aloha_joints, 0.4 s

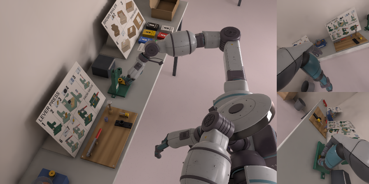R joints 105 98 -75 107 120 -42 -75, 643 -565 31, 42 -12 -90, 46 88 9, 4, tips 26 40 152, 24 74 153, 8 55 78. L joints 161 45 -63 141 110 -107 99, 390 89 346, 0 0 -100, -100 0 0, 119, tips 21 14 152, 30 -130 154, 6 -130 154. Torso joints 279. Base. Camera 497 734 1460, 4 -65 -76, -100 -6 -1
[2.808, 0.786, -1.091, 2.469, 1.915, -1.870, 1.728, 1.00, 0.021, 0.014, 0.152, 0.030, -0.130, 0.154, 0.006, -0.130, 0.154, 1.836, 1.702, -1.306, 1.869, 2.090, -0.729, -1.300, 0.04, 0.026, 0.040, 0.152, 0.024, 0.074, 0.153, 0.008, 0.055, 0.078, 0.279, 0.000, 0.000, 0.000]

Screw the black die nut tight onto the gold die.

[2.805, 0.784, -1.094, 2.466, 1.911, -1.869, 1.727, 1.00, 0.021, 0.014, 0.152, 0.030, -0.130, 0.154, 0.006, -0.130, 0.154, 1.836, 1.695, -1.307, 1.854, 2.094, -0.720, -1.307, 0.04, 0.026, 0.039, 0.152, 0.023, 0.074, 0.154, 0.008, 0.055, 0.078, 0.279, 0.000, 0.000, 0.000]
